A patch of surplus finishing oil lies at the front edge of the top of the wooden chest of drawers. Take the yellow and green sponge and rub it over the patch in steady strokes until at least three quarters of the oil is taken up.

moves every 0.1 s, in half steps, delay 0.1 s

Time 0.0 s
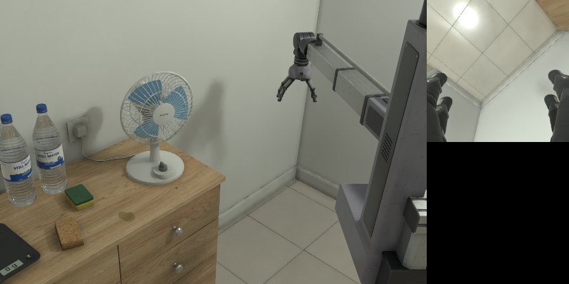C531 R598733722500600500400500499126t518426647i518574647m482574647r482426647e604671698

hold
R492500489t500506500i500494500m500494500r500506500
R482500473500498500500t500512500i500489500m500489500r500511500
R468500453500496500500t500511500i500489500m500489500r500511500
R459500436500494500500t500509499i500490499m500490499r500510499
R450500422500494500500t500506500i500489500m500489500r500511500
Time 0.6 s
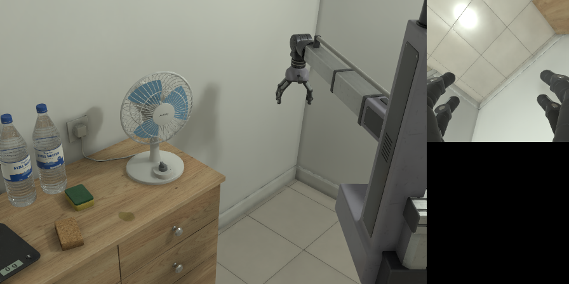C531 R593733715500600500400500497108t518438647i518562647m482562647r482438647e600671692

R446500413500492500500t500505500i500490500m500490500r500510500
R442500409500492500500t500505500i500495500m500495500r500505500
R441500407500492500500t500507500i500496500m500496500r500504500
R442500411500492500500t500501500i500492500m500492500r500508500
R440500409498492502500t500513501i500473498m500473498r500527498
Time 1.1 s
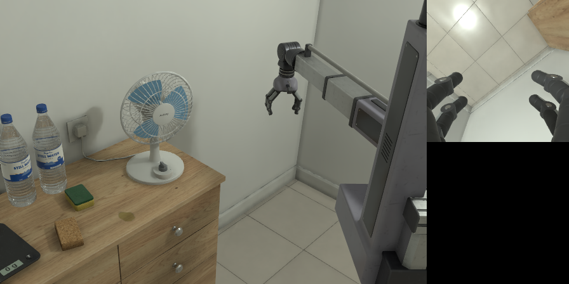C531 R578733691501600501401501490087t518448647i518551647m482551647r482449647e588671669

R440500409498492502500t500501500i500501500m500501500r500499500
R440500409500492500500t500500499r500492500
R442500411500494500500t500496499
R442500411500492500500
R440500409498492500500
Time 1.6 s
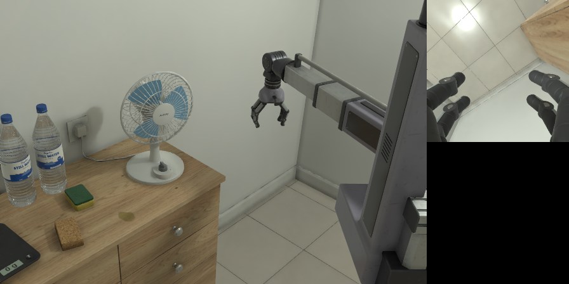C531 R562733665500600500402500482083t518450646i518549647m482549647r482452647e575671645

R440500411498492502500
R438500412500492502500
R436500412500492500500
R436500412500492500500
R436500414498494502500
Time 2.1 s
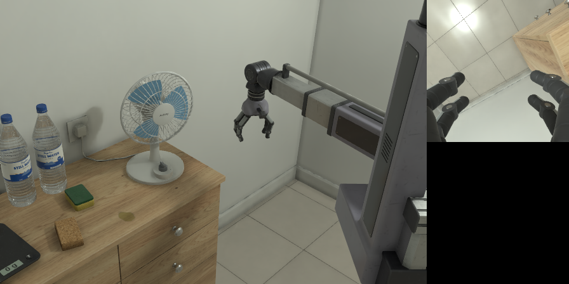C531 R545733640501600501403501475084t518450646i518550647m482550647r482451647e561671622

R435500416498494502500
R433500416500492500500
R431500415500492500500
R431500419500492502500
R429500419498492502500
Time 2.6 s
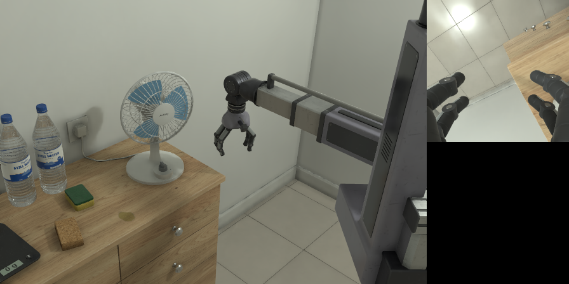C531 R526733617501600501405501468084t518450646i518550647m482550647r482451647e546671601

R427500419498492500500
R426500423500492500500
R424500424500492502500
R420500426498492502500
R417500428498492500500
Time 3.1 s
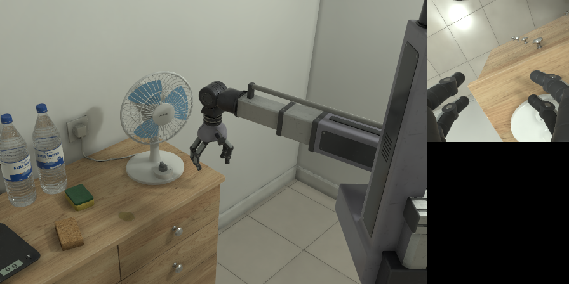C531 R506733595500600500408500461084t518450646i518550647m482550647r482451647e529671583

R415500431500492500500
R414500435500492502500
R410500439500492502500
R411500445498494500500
R406500448498494500500
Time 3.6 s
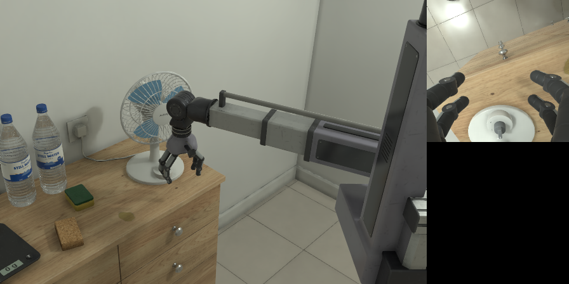C531 R482733577500600501411500454084t518450646i518550647m482550647r482451647e507671567

R402500452500492502500
R401500460500492502500
R400500467500492500500
R397500473500492500500
R392500480500492500500
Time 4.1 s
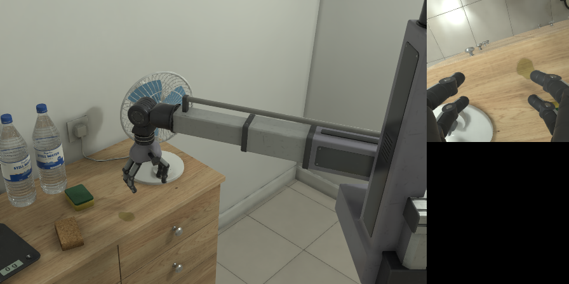C531 R455733565501600501415501448084t518450646i518550647m482550647r482451647e481671558

R394500491498492502500
R391500501498492502500
R402500508500494500500
R413500514500494500500
R431500516500494502500
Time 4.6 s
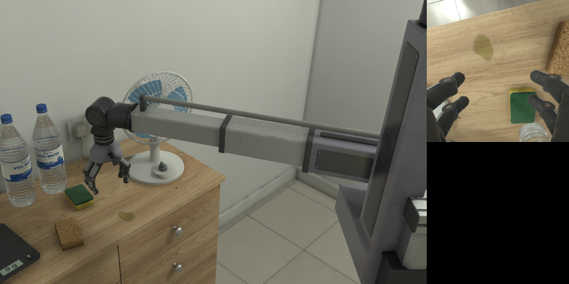C531 R426733564501600500418501442084t518450646i518550647m482550647r482451647e452671557

R445500516500496502500
R460500514500498500500
R472500510500498500500
R485500506
R495500503
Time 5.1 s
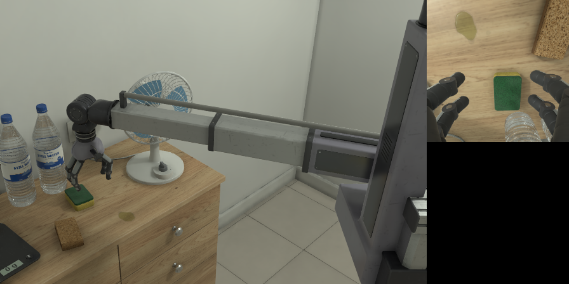C531 R414733568500600500420500440084t518450646i518550647m482550647r482451647e438671561

hold
R500500500
hold
R491500505
R480500513
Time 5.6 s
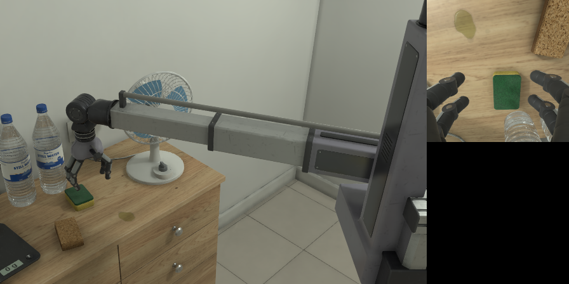C531 R413733568500600500420500440084t518450646i518550647m482550647r482451647e438671561

R466500523502500500500
R457500530
R457500530
R464500527
R473500518
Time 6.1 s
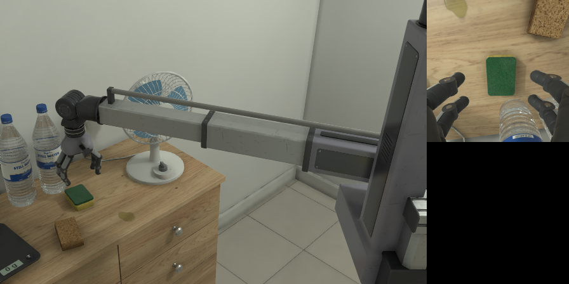C531 R404733575500600501420500440084t518450646i518550647m482550647r482451647e429671566

R482500512500502500500
R491500507
hold
R500500500
hold
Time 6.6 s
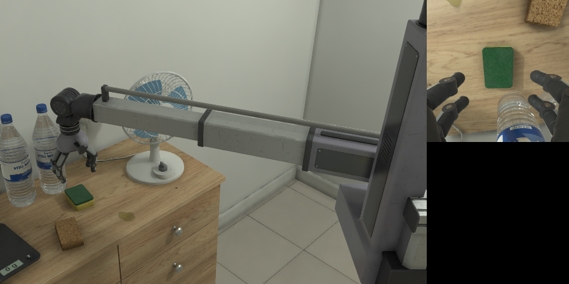C531 R400733577500600500420500440084t518450646i518550647m482550647r482451647e424671570

hold
R500504500
R500516500e502516500
R500532500e502532500
R500548500e500542500
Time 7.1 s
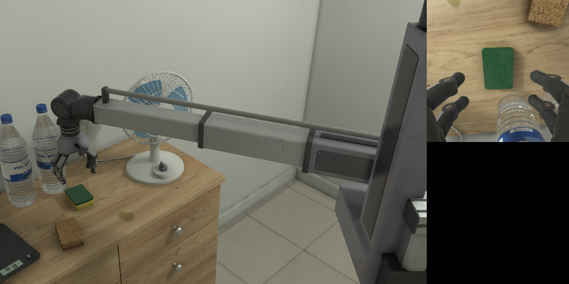C531 R400735577500600501420500440084t518450646i518550647m482550647r482451647e424673570

R500556500e500544500
R500560500e500544500
R498558500e500544500
R498556500e500542500
R500554498e502542500
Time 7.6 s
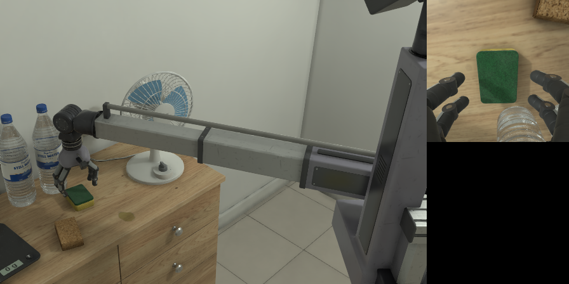C531 R400748577500600500420500440084t518450646i518550647m482550647r482451647e424685570

R502554498e502544500
R500544500e502542500
R500528500e500528502
hold
R500498500
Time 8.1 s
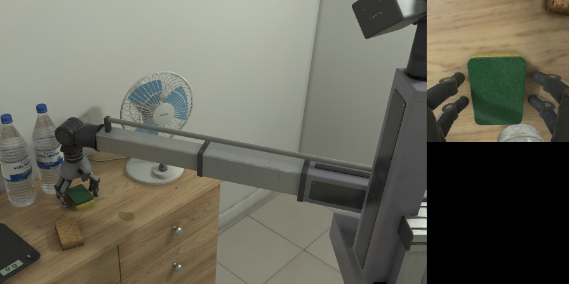C531 R400758577500600500420500440084t518450646i518550647m482550647r482451647e424696570

hold
hold
hold
Rt500508500i500495500m500495500r500505500
Rt500513500i500489500m500489500r500511500
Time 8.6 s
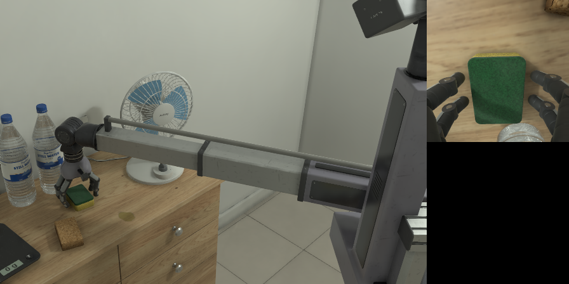C531 R400757577500600501420500440083t518450646i518550647m482550647r482451647e424696570

Rt500512500i500488500m500488500r500512500
Rt500509500i500488500m500488500r500512500
Rt500501500i500498500m500498500r500502500
Rt500506499i500491499m500491499r500509499
Rt500511498i500484497m500484497r500516497
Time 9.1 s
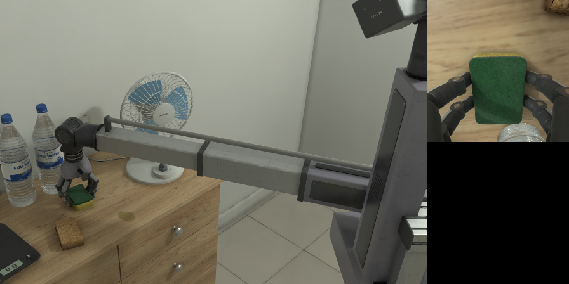C531 R400757577500600501420500440060t518463647i518539647m482539647r482462647e424696570

Rt500513497i500481496m500481496r500519496
Rt500513497i500482496m500482496r500518496
Rt500512498i500484497m500484497r500516497
Rt500509499i500489498m500489498r500512498
Rt500506500i500493499m500493499r500508499
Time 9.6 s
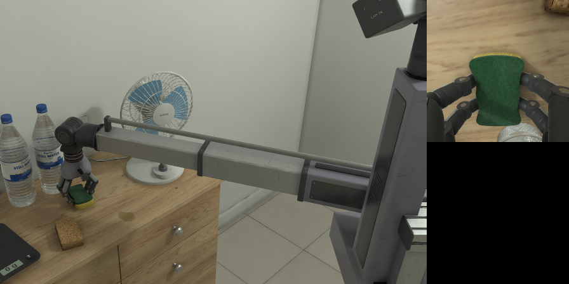C531 R400757577500600501420500440037t518473645i518526645m482526645r482474645e424696570

Rt500504500i500495500m500495500r500505500
R500496500t500503500i500497500m500497500r500503500
R500482500t500503500i500497500m500497500r500503500e502482502
R500466500t500503500i500497500m500497500r500503500e502466502
R500454500i500497499m500497499r500503499e502458500
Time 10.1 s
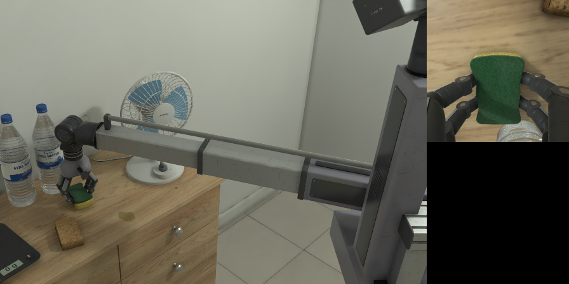C531 R400755577500600500420500440043t518471647i518530647m482530647r482471647e424694570

R500450500t500503499m500497499e502456500
R500452500i500496499r500504499e502456500
R500462500r500504499e502462500
R500482500i500496499m500496499
hold
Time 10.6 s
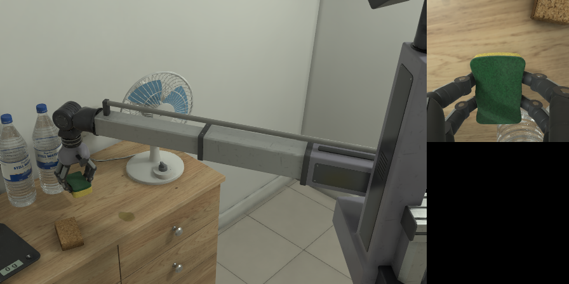C531 R400743577500600501420500440046t518470647i518532647m482532647r482469647e424683570

Rt500503500
Rr500504500
hold
R502500498
R514500488498498502500
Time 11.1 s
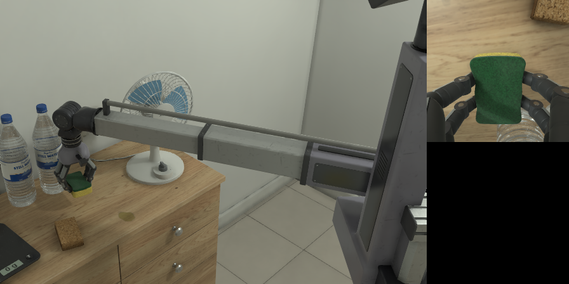C531 R400744577500600501420500440047t518469647i518533647m482533647r482468647e424682570

R530498476498496502500r500505499
R548498460500494500500
R560500450500492500500
R571500441500490500500
R577500438500488500500
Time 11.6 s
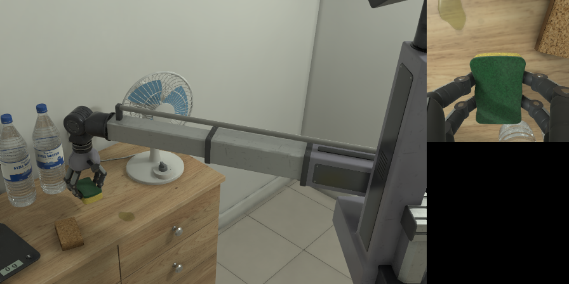C531 R412744568499600500423499436047t518469647i518533647m482533647r482468647e434682562

R573500440500488500500
R564500445500490500500
R553502457500494498500
R539500469498496498500
R528500476498496500500
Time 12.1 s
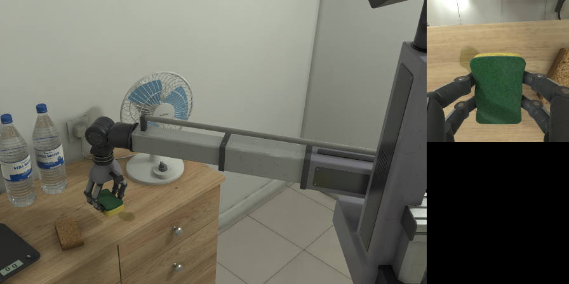C531 R430744554500600500429500430047t518469647i518533647m482533647r482468647e453682548

R519500482500496500500
R509500491
hold
hold
R500504500
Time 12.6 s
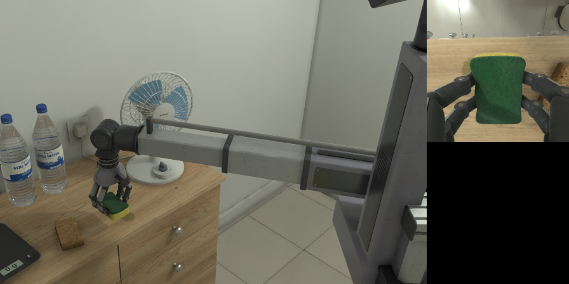C531 R433744550500600500431500428047t518469647i518533647m482533647r482468647e457682545

R500516500e502516500
R500534500e502532500
R500548500e502542500
R500552500e502544500
R500552500e502544500
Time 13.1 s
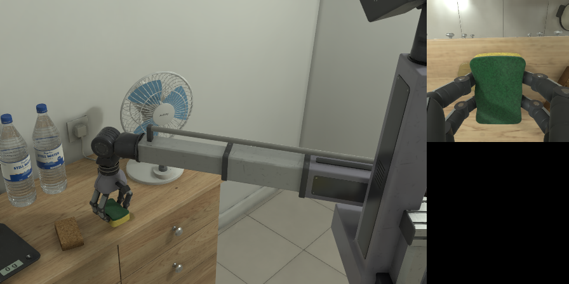C531 R433751550500600500430500428047t518469647i518533647m482533647r482468647e457688545

R500544500e502544500
R500528500e502528500
hold
hold
Ri500495500
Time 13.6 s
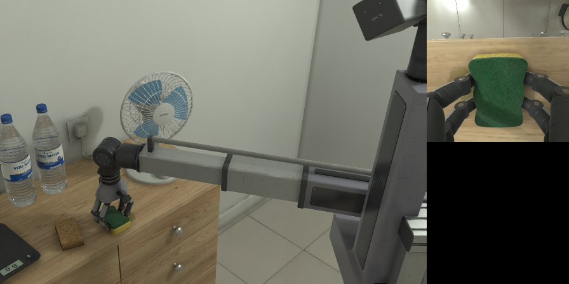C531 R433758550500600500430500428047t518469647i518533646m482533647r482468647e457697545

hold
hold
R509502509
R521502523
R538500542m500495500
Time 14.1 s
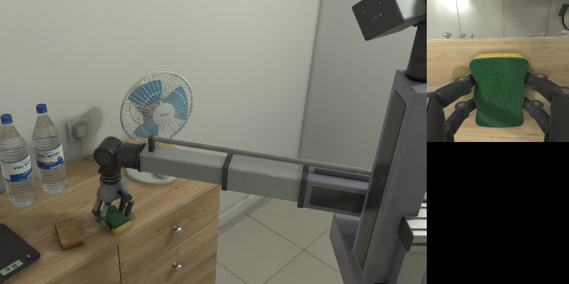C531 R434759552500600500431499428047t518470647i518534647m482533647r482469647e458697546

R553500554
R562500561
R558500559
R546500549
R530500531
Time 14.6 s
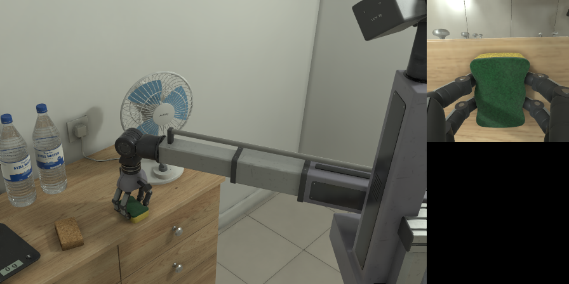C531 R448758565499600499430499428047t518471647i518534647m482534647r482469647e471697557

R507500507
R484500486
R463500464
R447500448
R440500439
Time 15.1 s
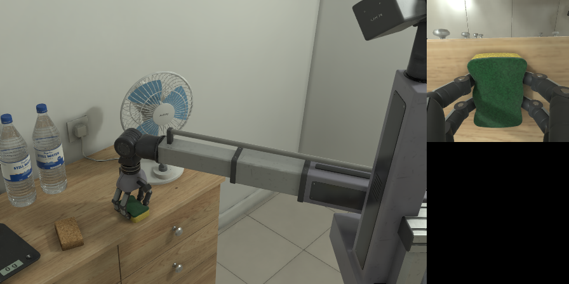C531 R445758563500600500430500428047t518469647i518532647m482532647r482468647e470697557

R442500441
R452500453
R470500469
R493500493
R514500514
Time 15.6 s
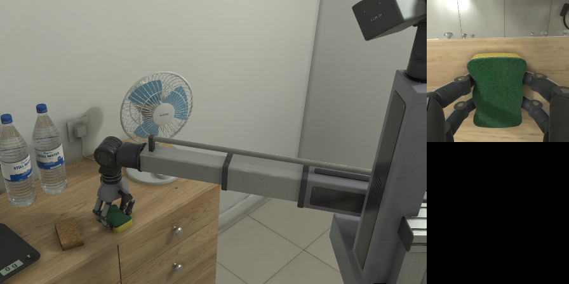C531 R434758551500600500430500428047t518469647i518532647m482532647r482468647e458697546

R535500535
R553500554
R560500561
R556500559
R546500547
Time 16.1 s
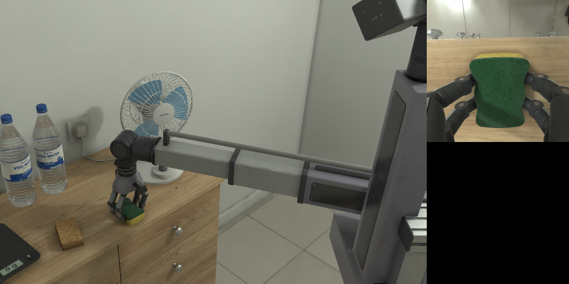C531 R445759563499600499431499428047t518470647i518533647m482533647r482469647e468697554

R530500531
R507500507
R484500486
R463500464
R447500448
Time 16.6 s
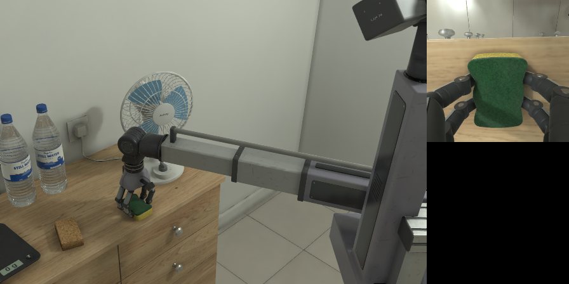C531 R448758566500600500430500428047t518469647i518532647m482533647r482468647e472697559

R440500439
R442500439
R454500453
R466500467
R482500483
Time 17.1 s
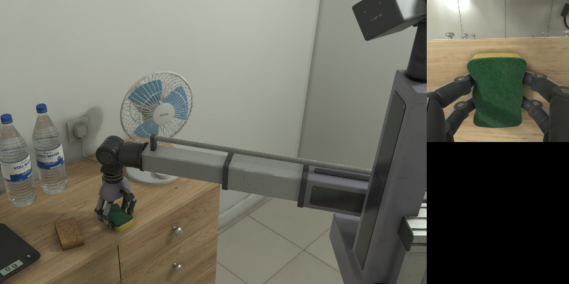C531 R435758552500600500430500428047t518469647i518532647m482532647r482468647e459697547

hold
hold
hold
R496496497
R496482497e498482498
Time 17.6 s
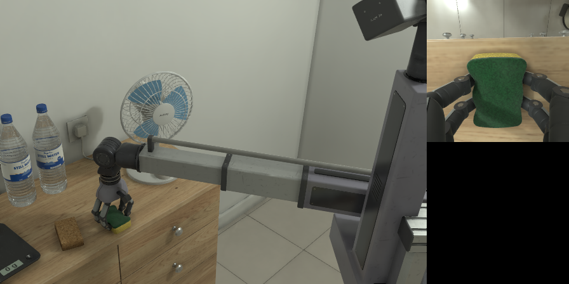C531 R433758551500600500430500428047t518469647i518532647m482532647r482468647e458697545

R498466498e498466498
R500452500e500458500
R500448500e500456500
R500450500e500456500
R500456500e500456500
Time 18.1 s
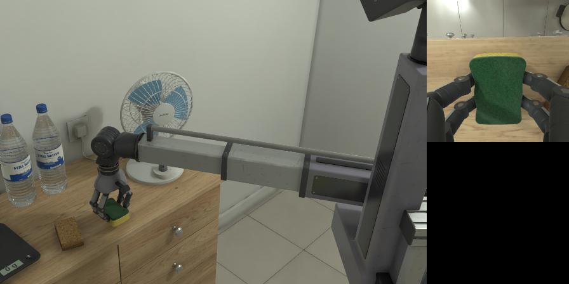C531 R433748550500600500430500428047t518469647i518532647m482533647r482468647e457688545

R500472500e500472500
hold
hold
R486502514500502500500
R468500528500506500500
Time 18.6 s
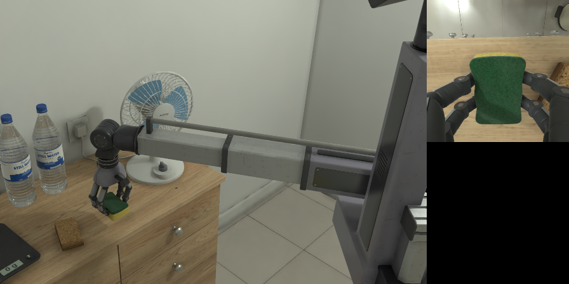C531 R433744551500600500430500428047t518469647i518532647m482533647r482468647e457682545

R450500541500508498500
R438500550500508500500
R429500559502510500500
R424500566502512500500
R427500560500510500500
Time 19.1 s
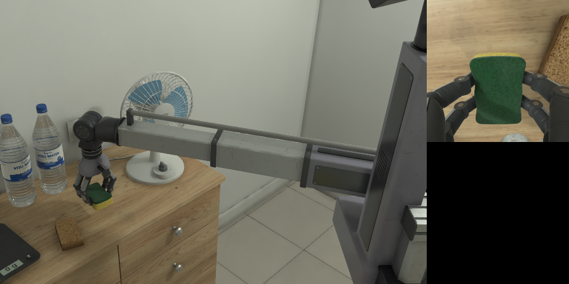C531 R417744564500600500425501434047t518469647i518532647m482533647r482468647e443682555

R436500553500508500500
R449500543500508500500
R461500533500506502500
R475500523500504502500
R482500516
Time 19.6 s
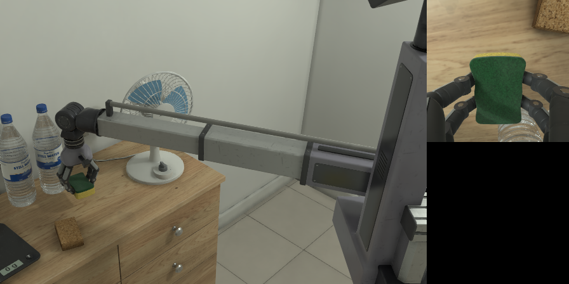C531 R402744576500600500420500440047t518469647i518532647m482533647r482468647e427682568

R491500507
hold
hold
hold
R498510500e498510498
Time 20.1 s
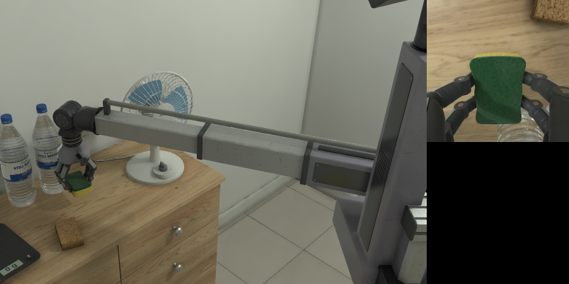C531 R400744577500600500420500440047t518469647i518532647m482533647r482468647e424682570

R500528500e498528498
R500544500e498540498
R500550500e498546500
R500548500e498544500
R500540500e498542500
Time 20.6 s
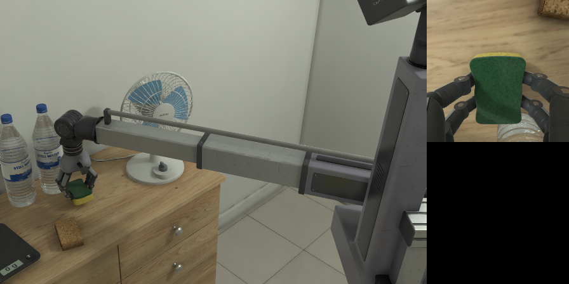C531 R400753577500600500420500440047t518469647i518532647m482533647r482468647e424690570

R500526500e498526500
hold
hold
hold
hold
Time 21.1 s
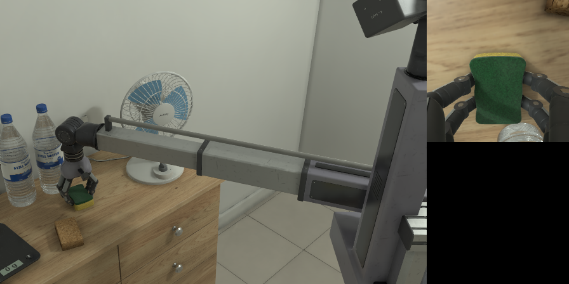C531 R400757577500600500420500440047t518469647i518532647m482533647r482468647e424696570

Ri500496499r500504499
Rt500499500i500501500m500501500r500499500
Rt500490500i500509500m500509500r500491500
Rt500484499i500514499m500514499r500486499
Rt500486499i500512499m500512499r500487499
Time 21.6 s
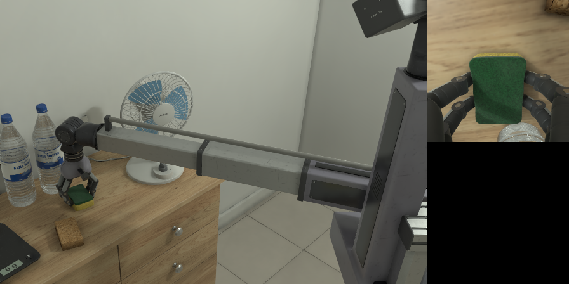C531 R400757577500600500420500440060t518462648i518539647m482539647r482462647e424696570

hold
Rt500497500i500503500m500503500r500497500
hold
Rt500501500
Rt500501500
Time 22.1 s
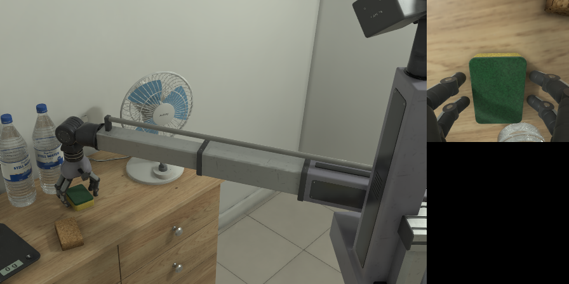C531 R400757577500600500420500440081t518451647i518548647m482548647r482452646e424696570

hold
hold
R500496500
R500486500e498486500
R500472500e498472500
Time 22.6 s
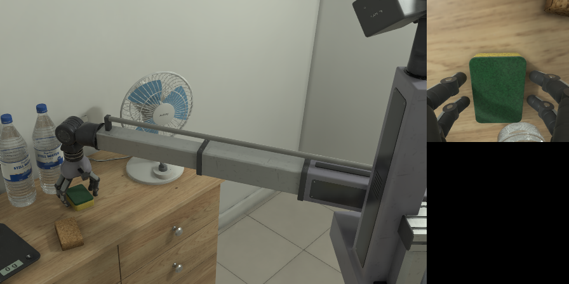C531 R400757577500600500420500440080t518452647i518548647m482548647r482452646e424695570

R500458500e498462500
R500446500e498456500
R500440500e498454500
R500444500e498456500
R500444500e498456500
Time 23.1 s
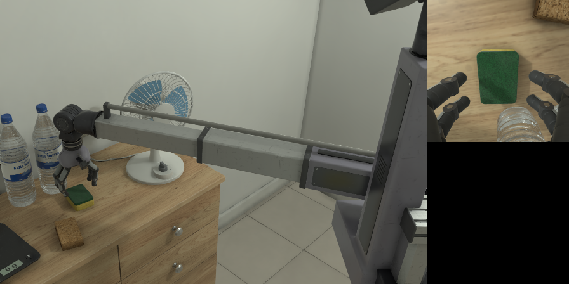C531 R400745577500600500420500440080t518452647i518548647m482548647r482452646e424685570

R500442500e498456500
R500444500e498458500
R500444500e498456500
R500444500e498456500
R500452500e498456500
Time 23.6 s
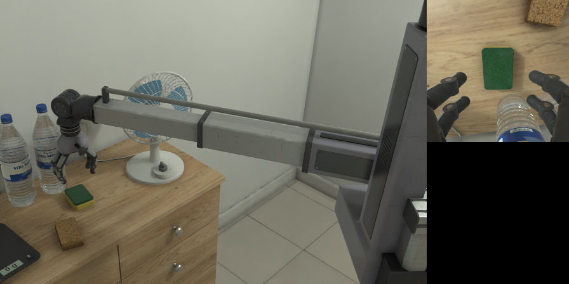C531 R400733577500600500420500440080t518452647i518548647m482548647r482452646e424673570

R500468500e498468500
R500488500
hold
hold
hold
